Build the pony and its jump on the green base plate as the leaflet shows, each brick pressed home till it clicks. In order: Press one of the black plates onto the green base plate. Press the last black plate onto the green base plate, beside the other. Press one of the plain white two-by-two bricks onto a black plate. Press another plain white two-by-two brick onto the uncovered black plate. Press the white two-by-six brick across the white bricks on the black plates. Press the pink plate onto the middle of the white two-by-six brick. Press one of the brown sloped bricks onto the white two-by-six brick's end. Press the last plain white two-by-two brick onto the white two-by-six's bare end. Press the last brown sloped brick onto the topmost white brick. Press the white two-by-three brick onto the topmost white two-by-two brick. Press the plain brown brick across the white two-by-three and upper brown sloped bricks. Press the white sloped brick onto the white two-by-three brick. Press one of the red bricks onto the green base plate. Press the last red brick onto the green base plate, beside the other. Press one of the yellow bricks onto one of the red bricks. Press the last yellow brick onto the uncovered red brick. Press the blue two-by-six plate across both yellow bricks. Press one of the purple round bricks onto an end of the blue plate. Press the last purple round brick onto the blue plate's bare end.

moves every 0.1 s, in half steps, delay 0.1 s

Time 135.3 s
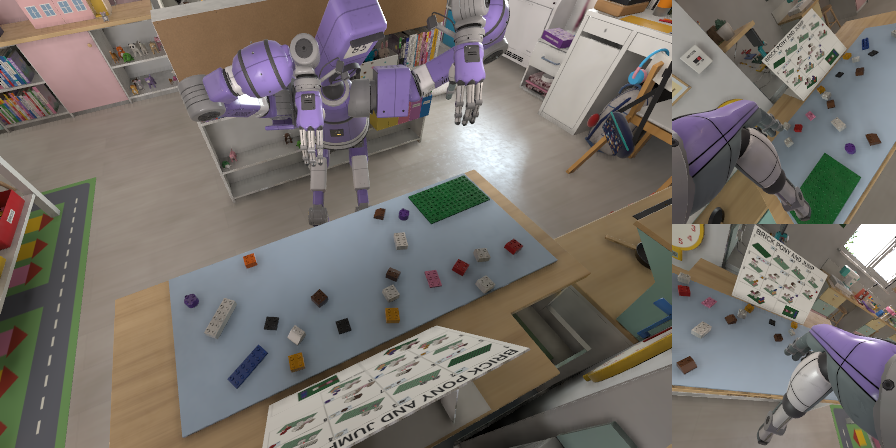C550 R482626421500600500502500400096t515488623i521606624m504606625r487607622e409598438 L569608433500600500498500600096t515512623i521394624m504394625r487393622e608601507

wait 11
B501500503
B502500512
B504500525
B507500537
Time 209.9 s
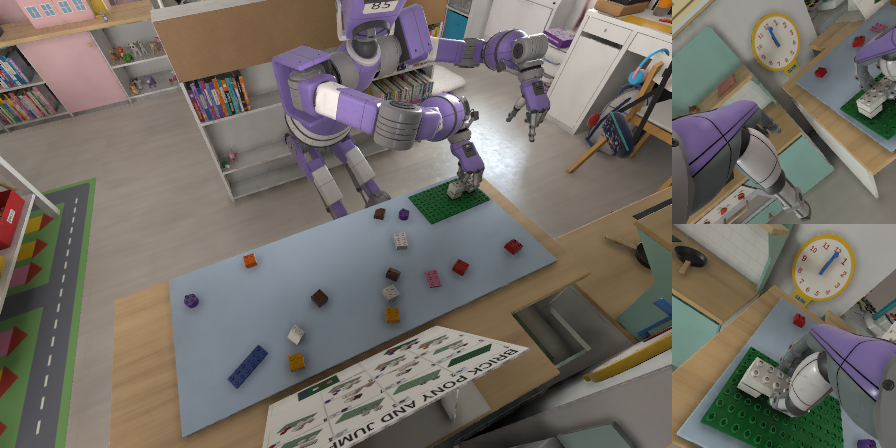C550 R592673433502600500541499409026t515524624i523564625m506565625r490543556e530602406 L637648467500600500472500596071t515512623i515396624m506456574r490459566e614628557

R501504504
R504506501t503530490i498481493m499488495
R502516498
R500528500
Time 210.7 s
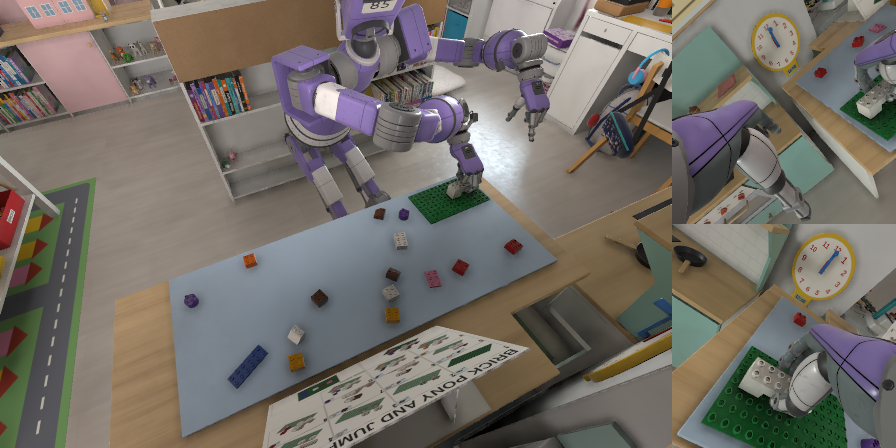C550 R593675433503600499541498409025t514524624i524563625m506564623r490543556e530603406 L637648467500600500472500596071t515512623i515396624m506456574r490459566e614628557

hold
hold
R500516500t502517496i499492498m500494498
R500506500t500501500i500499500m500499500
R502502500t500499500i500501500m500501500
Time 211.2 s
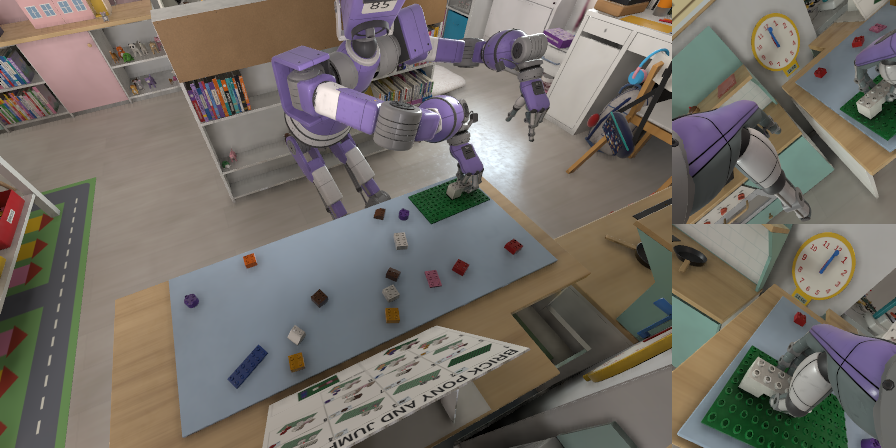C550 R593675433502600500541499409026t514523624i524564625m506565623r490543556e530603406 L637648467500600500472500596071t515512623i515396624m506456574r490459566e614628557

R502496500500500500500t500499500i500502500m500501500
R500482500t500499500i500502500m500502500
R500466500t500498500i500502500m500502500
R500452500t500493500i500510500m500509501r500499504e496470499
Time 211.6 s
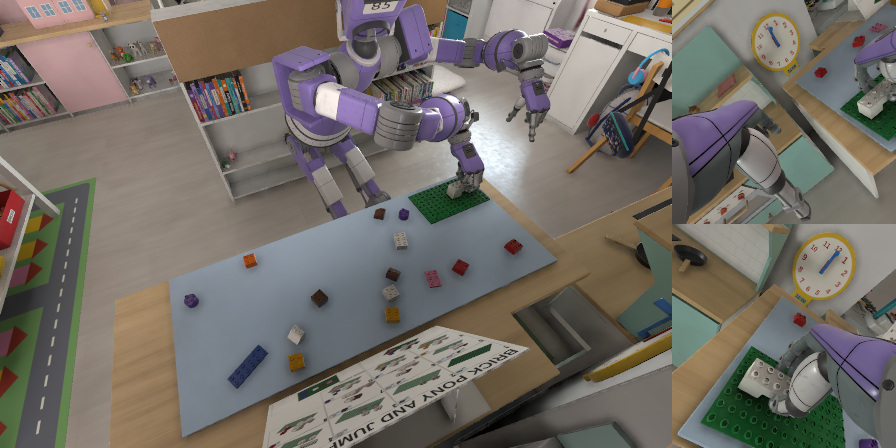C550 R593672433502600500541499409031t514520624i524566625m506567624r490543556e529601406 L637648467500600500472500596071t515512623i515396624m506456574r490459566e614628557

R500446500t501492500i500513500m500512501r500497506e494464499
R500464500t501495500m500510501r500497507
Rr500499505
Rr500500504
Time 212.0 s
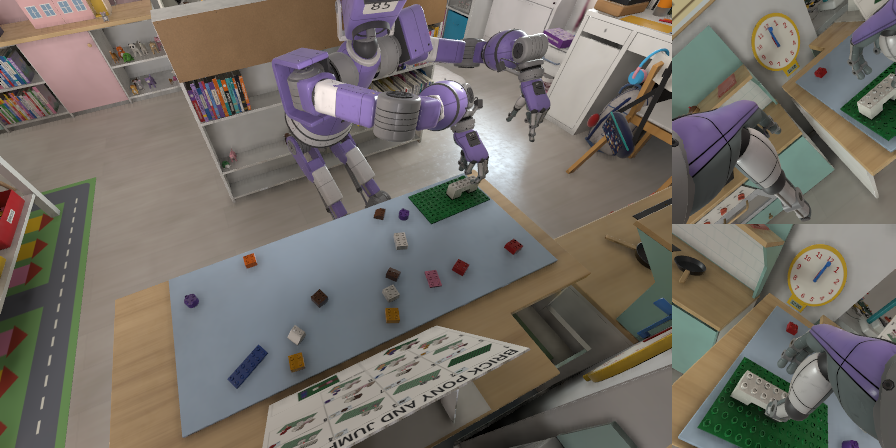C550 R593663433502600500541499409050t515513624i524579625m506578625r490540562e528596406 L637648467500600500472500596071t515512623i515396624m506456574r490459566e614628557

hold
hold
Rt500498501i498504501m500496499
Rt500490501i496513501m499480488
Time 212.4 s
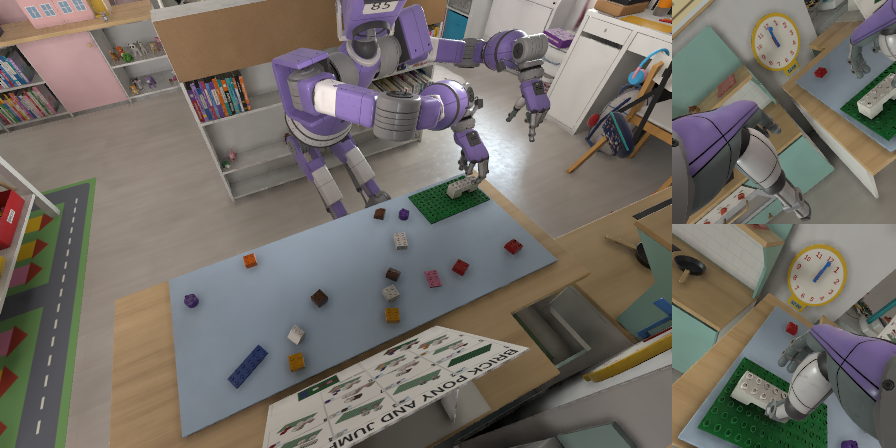C550 R593663433502600500541499409052t515513624i524581626m506578625r490540565e529596406 L637648467500600500472500596071t515512623i515396624m506456574r490459566e614628557

Rt500481500i495520500m499467469
Rt500479498i494518498m500472460
Rt501485498i495512497m501486468r500500501
Rt500492498m501499483
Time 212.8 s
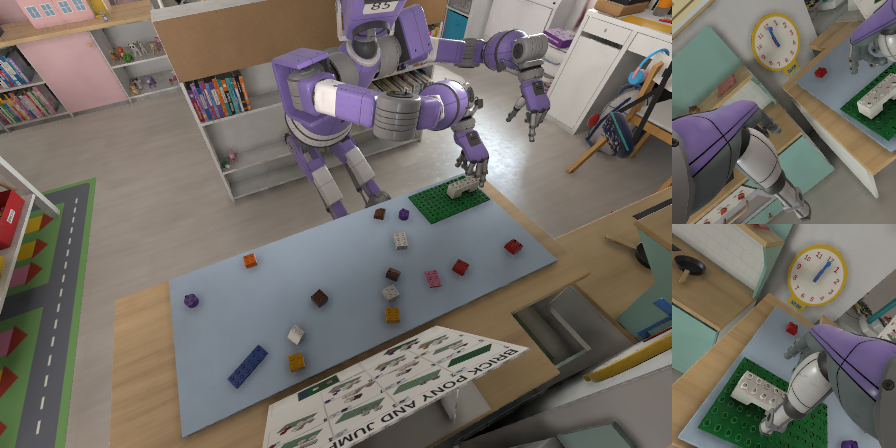C550 R593663433502600500541499409068t515490624i517603625m506544584r490540566e529596406 L637648467500600500472500596071t515512623i515396624m506456574r490459566e614628557

Rm500499491
Rm500500495
Rm500499497
hold
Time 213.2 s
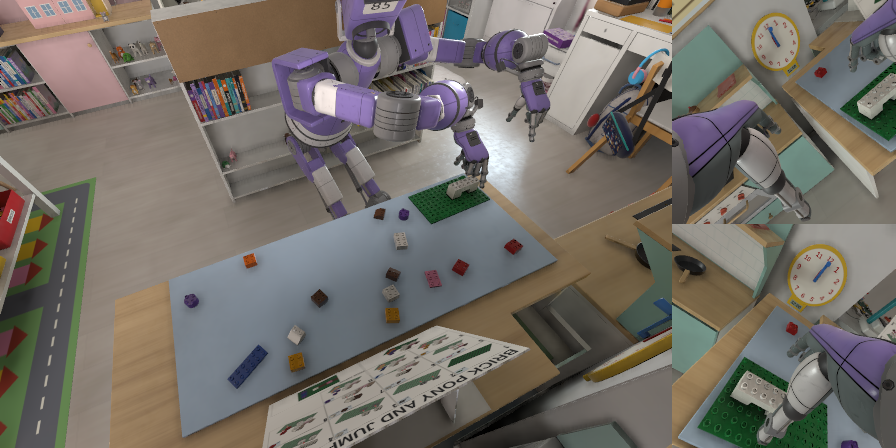C550 R593663433502600500541499409072t515488623i516605624m506544574r490540566e529596406 L637648467500600500472500596071t515512623i515396624m506456574r490459566e614628557

hold
R496486489500498500500t500511502i499489502
R488476474500492500500t500516501i499484499
R476486448500480500500t500515498i500485496
R466504424500470500500t500511493i500489489e420492441
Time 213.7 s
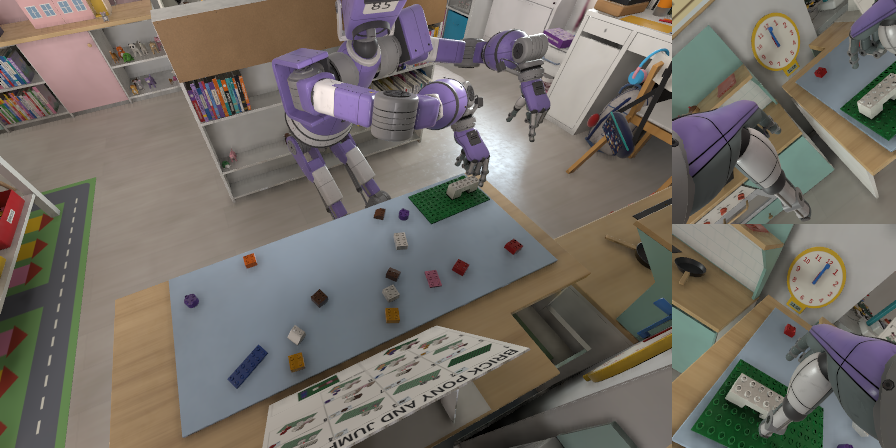C550 R591660429502600500545499411052t515500624i515591624m506544574r490540566e522594401 L637648467500600500472500596071t515512623i515396624m506456574r490459566e614628557

R461516415500466500500t501511485i501489484e407500437
R461520415500464500500t501510485i500496492e402506444
R463522417500462502500t500505491i501497494e404506454
R464520419500460502500t499502498i500499500
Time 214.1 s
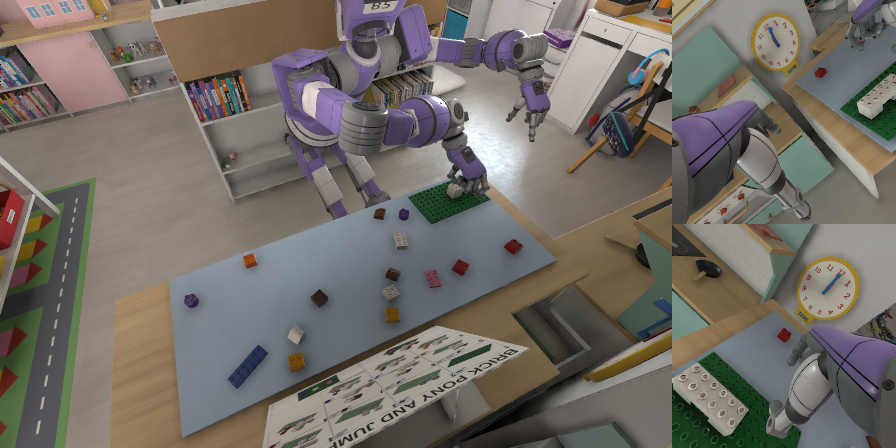C550 R583664411502600500567499426032t516514609i515580610m506544574r490540566e501594389 L637649467500600500472500596071t515512623i515396624m506456574r490459566e614628557

R466518424500462500500t500506500i501493498m500500498r500500498
R466518424500462500500t500501500i500499500m501500500r500500499
R466520424500462500500t501505498i501496498m500500499r500500498
R467520426502462500500t501498499i500502499m500500501r500500501e436500492
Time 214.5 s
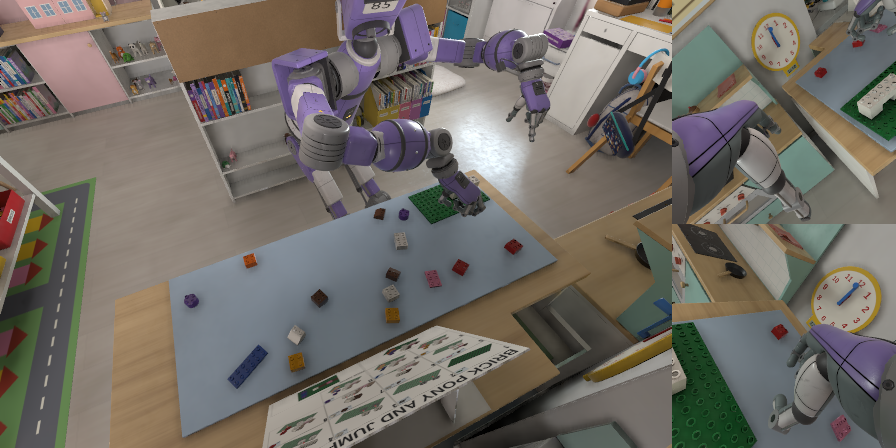C550 R575668394501600500585499448027t516518608i516576609m507544573r490540565e483597384 L637648467500600500472500596071t515512623i515396624m506456574r490459566e614628557

R466520424500462502500t500498499
R466516424500462500500
R464518423500462500500
R466518422498462500500
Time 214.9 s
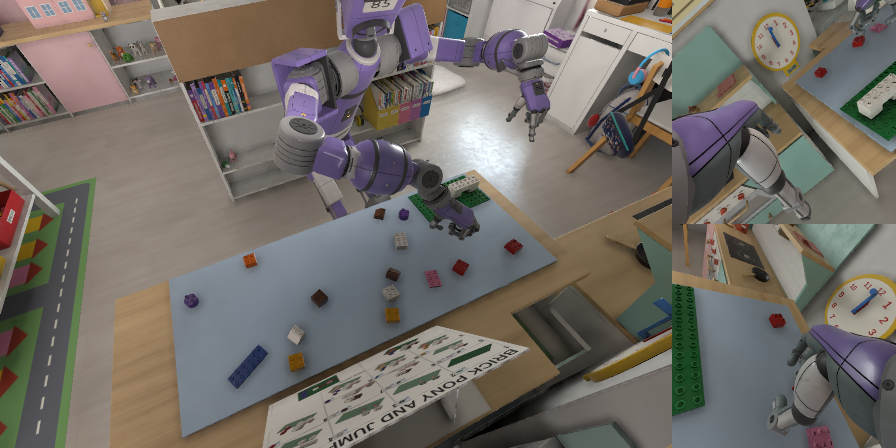C550 R568672377500600501597500475029t516516607i516577608m506544574r490540566e473598383 L637649467500600500472500596071t515512623i515396624m506456574r490459566e614627557

R466520422498462500500e478550497
R464522419500464500500e484566497
R465526426500468500500e498556500
R470528436498472500500
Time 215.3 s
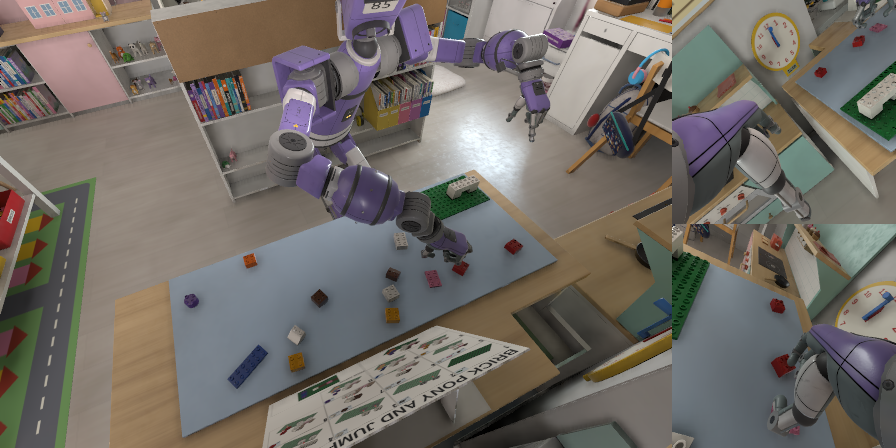C550 R560677360500600501600500501029t516516607i516577608m506544574r490540566e470609383 L637648467500600500472500596071t515512623i515396624m506456574r490459566e614628557

R484528461498482500500
R491532480
R497522493
R500508500498498500500
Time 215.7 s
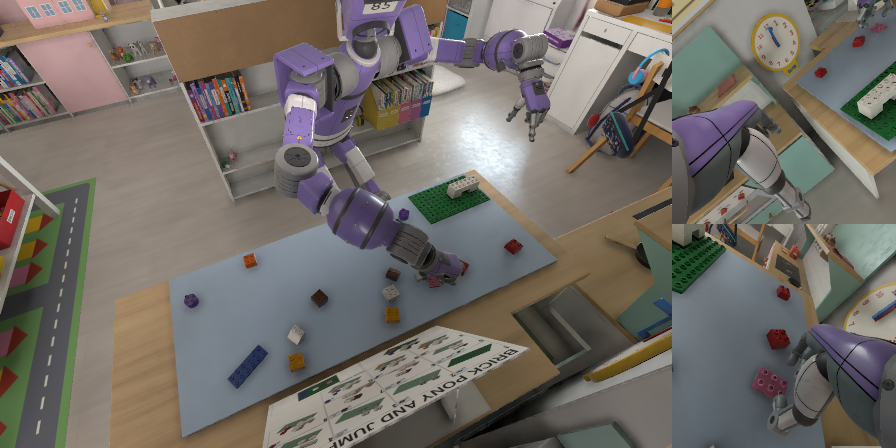C550 R556683352500600501599500512029t516516607i516577608m506544574r490540566e472615383 L637648467500600500472500596071t515512623i515396624m506456574r490459566e614628557

hold
R500500500
hold
hold
R500504500
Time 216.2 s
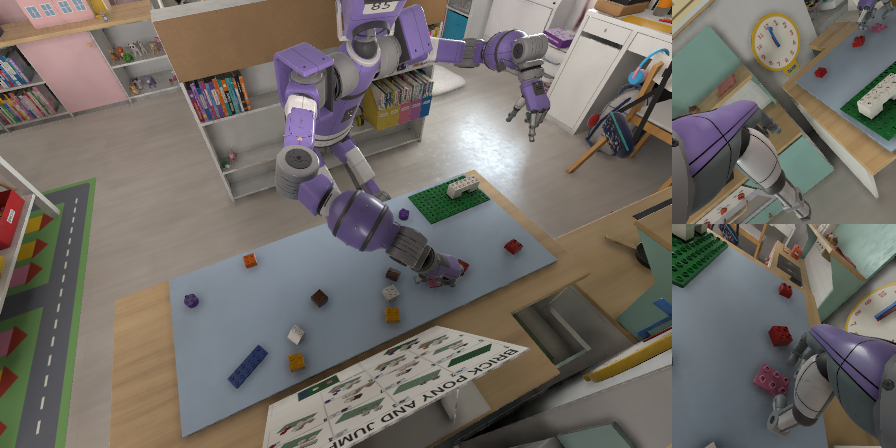C550 R556683352500600500599500513029t516516607i516577608m506544574r490540566e472615383 L637648467500600500472500596071t515512623i515396624m506456574r490459566e614628557

R500508500
R500510500502500502500
R500512500
R500512500500498500500
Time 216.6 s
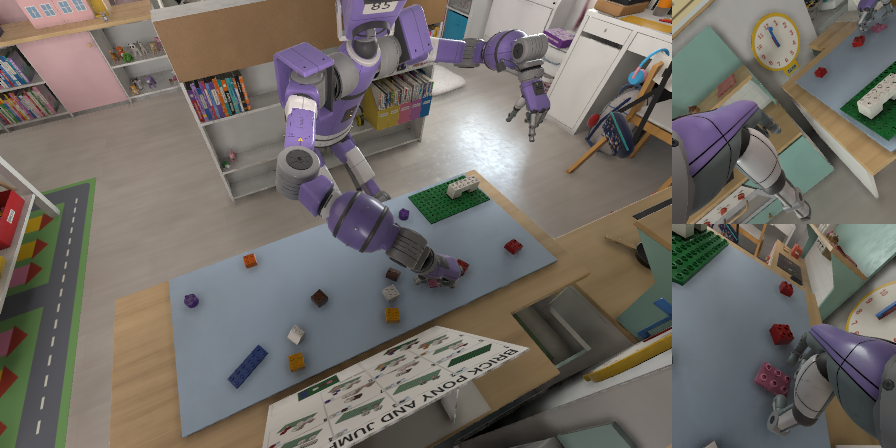C550 R556685352499600500599500513029t516516607i516577608m506544574r490540566e473616383 L637648467500600500472500596071t515512623i515396624m506456574r490459566e614628557

R500512500
R500510500
R500510502
R500512502
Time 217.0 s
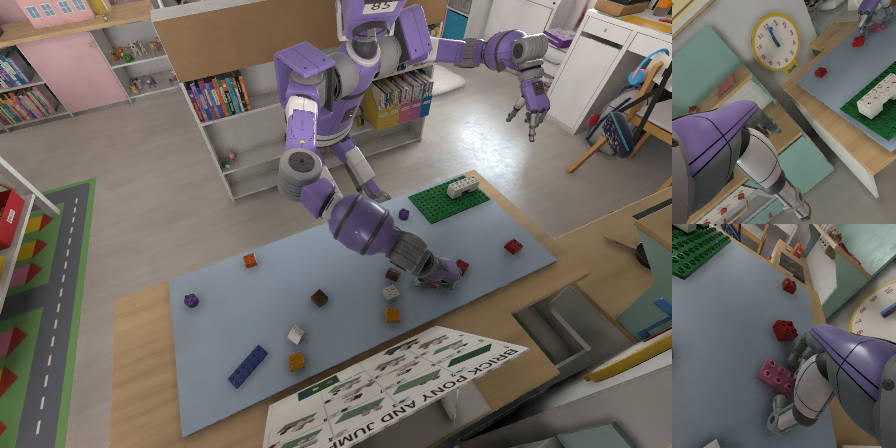C550 R556687352500600500599500514029t516516607i516577608m506544574r490540566e474617383 L637648467500600500472500596071t515512623i515396624m506456574r490459566e614628557

R500500500
hold
hold
hold
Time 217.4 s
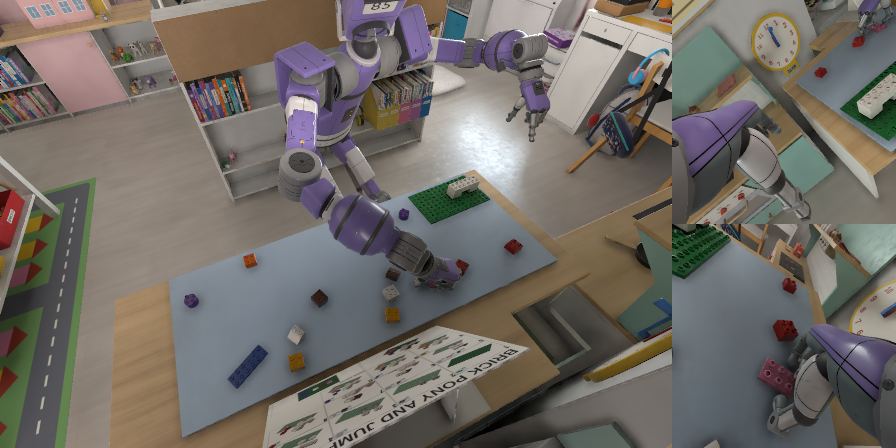C550 R556687352500600500599500514029t516516607i516577608m506544574r490540566e474617383 L637648467500600500472500596071t515512623i515396624m506456574r490459566e614628557

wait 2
R500494500
R500490500
R500492500
hold
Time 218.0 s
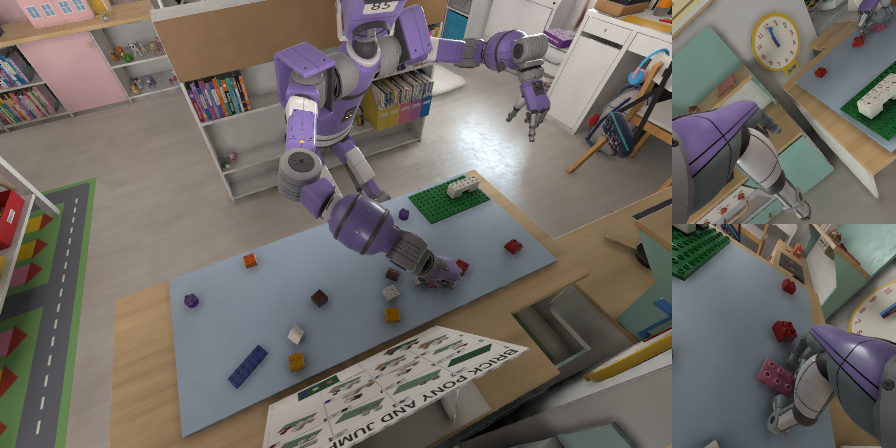C550 R556686352500600500599500514029t516516607i516577608m506544574r490540566e473617383 L637648467500600500472500596071t515512623i515396624m506456574r490459566e614628557

hold
Rt500502500i500497500
R502500502t501505500i501495500
Ri501495500
Rt501504500i501495500
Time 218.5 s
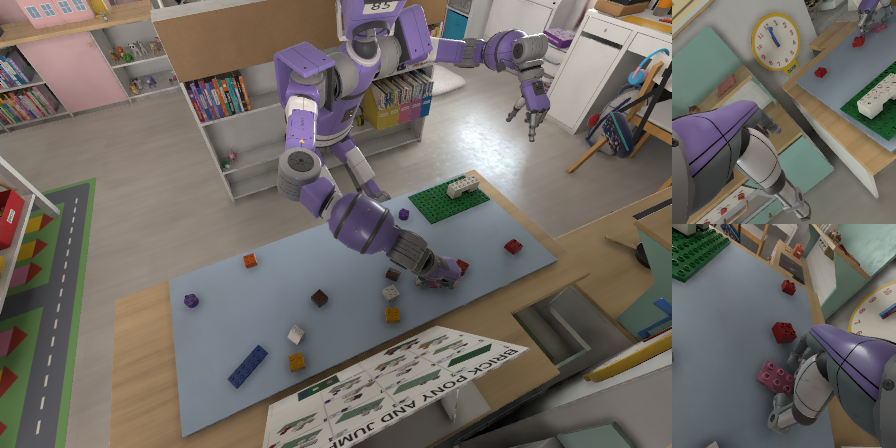C550 R557686353500600500599500514023t516520607i517573608m506544574r490540566e473617383 L637648467500600500472500596071t515512623i515396624m506456574r490459566e614628557

Rt500503500i500495500
Ri500495500
Ri500495500
Rt501503500i501495500
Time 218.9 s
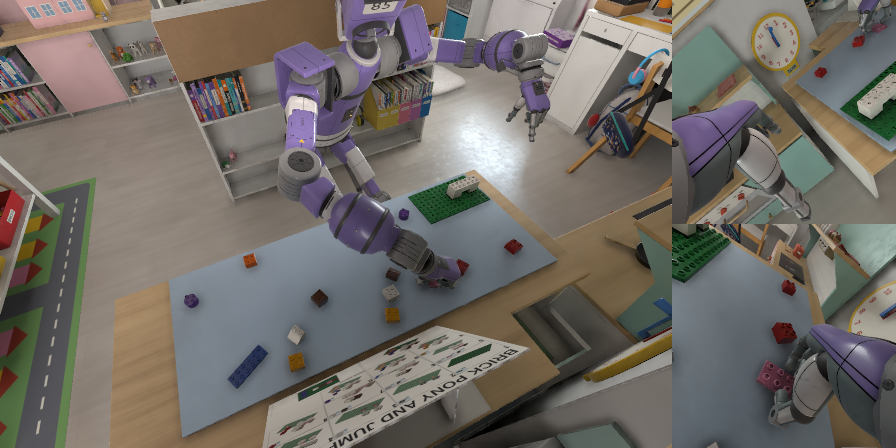C550 R557686353500600500599500514017t516523607i517567608m506544574r490540566e473617383 L637648467500600500472500596071t515512623i515396624m506456574r490459566e614628557

Rt501504500i501495500
Rt500502500i500499500
Rt500502499i500497499r500500499
Rt500504498i500495498m500500497r500500497
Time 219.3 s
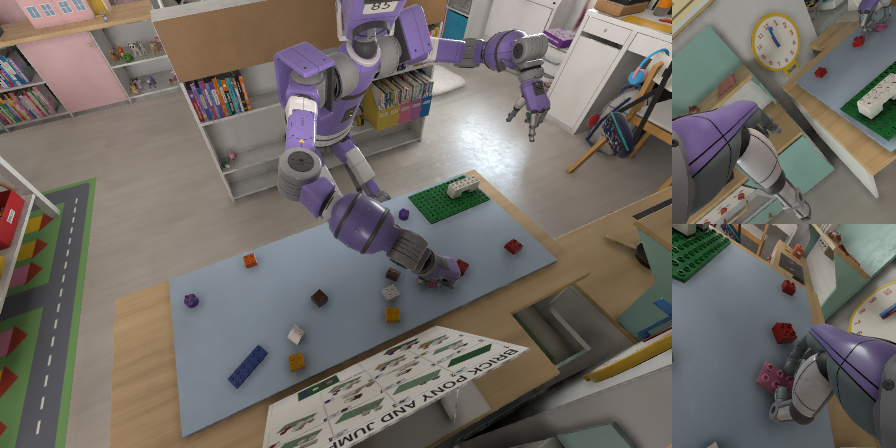C550 R557686353500600500599500514012t517526607i518563608m506544574r490540566e473617383 L637648467500600500472500596071t515512623i515396624m506456574r490459566e614628557

Rt501505498i501494498
Rt501505498i501495498m500500497r500500497
Rt501503499i501497499m500500497r500500497
R500500500t500501499i500497499m500500497
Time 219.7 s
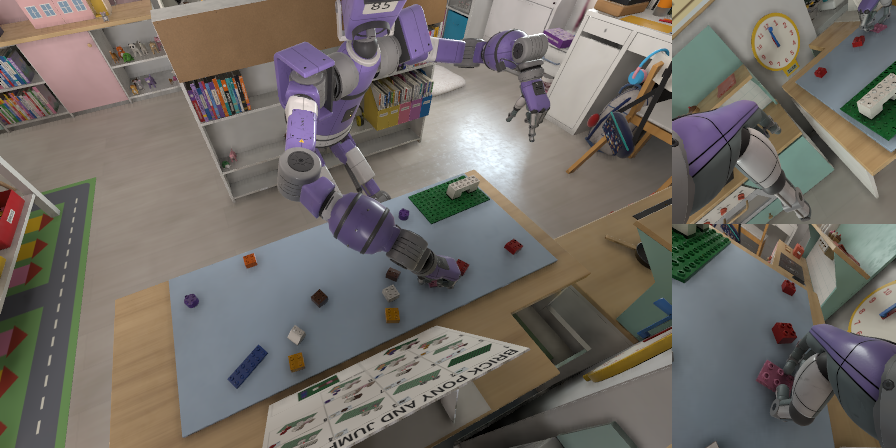C550 R556686353500600500599500514008t517529606i518561607m506544570r490540562e473617383 L637648467500600500472500596071t515512623i515396624m506456574r490459566e614628557

R500498500t500502499m500500497r500500497
R502480502500502500500i501495498m500500497r500501498
R504458511500508500500t500501499i501497499
R516452537500518500500r500501499
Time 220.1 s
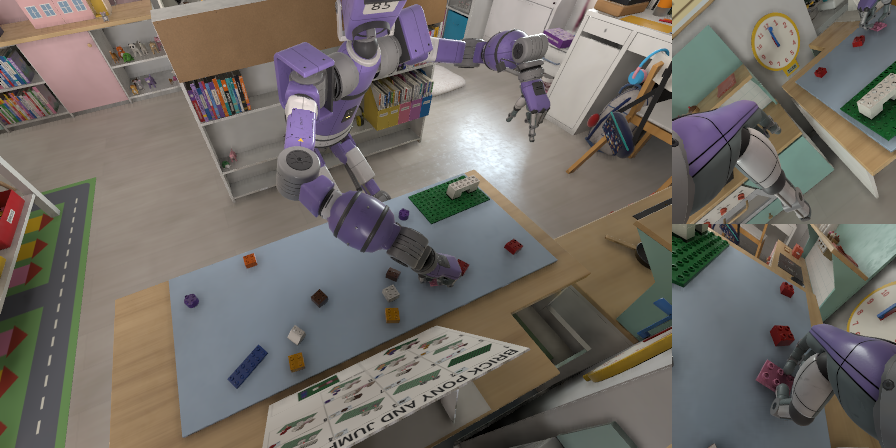C550 R557682354500600500599500511008t517529607i518561608m506544566r490541559e472614383 L637648467500600500472500596071t515512623i515396624m506456574r490459566e614628557

R528458563500528500500r500501500
R536470579500534500500t500502499i500496498e496440499
R537480585500536500500t500503499i500495498m500501499r500501499e512444500
R538484589502536500500i501494497m500501498r500501498e516470501
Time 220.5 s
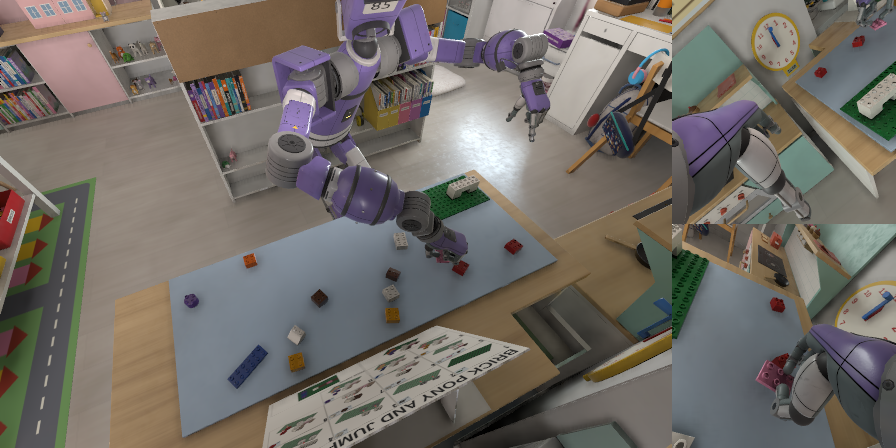C550 R564675369499600499599500488008t518530607i518561608m506544566r490542559e471603383 L637648467500600500472500596071t515512623i515396624m506456574r490459566e614628557

R537486585502538500500t500504498i501493497m500501498e526494500
R538486581500538498500t500504497m500500498r500501498e536498500
R538486581500540498500
R536484577500540500500m500500499
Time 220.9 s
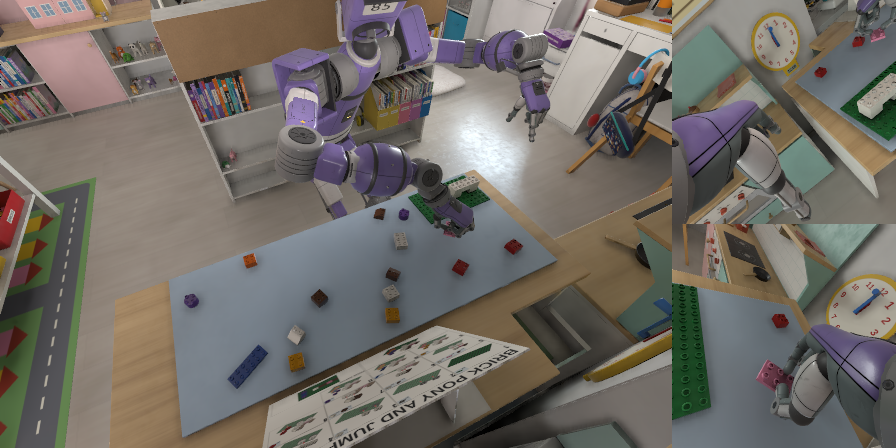C550 R572672388500600500592500460008t518530607i518561608m506545563r490543556e479602383 L637649467500600500472500596071t515512623i515396624m506456574r490459566e614629557

R536486579500540500500
R536488581502538500500
R537486583502538498500e590494522
R537486583500538500500e598490532
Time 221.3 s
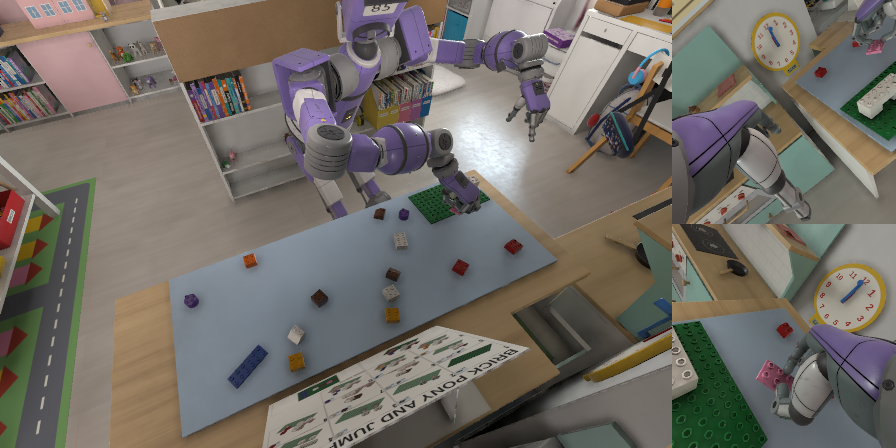C550 R580668405500600501576500435008t518530607i518562608m506545563r490543556e496602386 L637648467500600500472500596071t515512623i515396624m506456574r490459566e614628557

R539486587500538500500e603494541
R538490589500538500500e605502551
R539490587500536500500e604504561
R534502576500530500500
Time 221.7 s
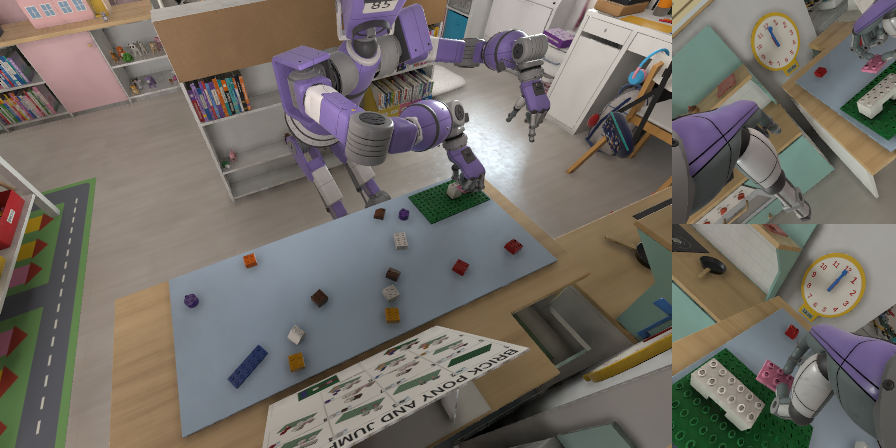C550 R588666424501600501555500417008t518530607i518562608m506545563r490543556e518601397 L637649467500600500472500596071t515512623i515396624m506456574r490459566e614628557

R527516561500524500500
R515526535500514500500
R506528511
R500520502t499502498
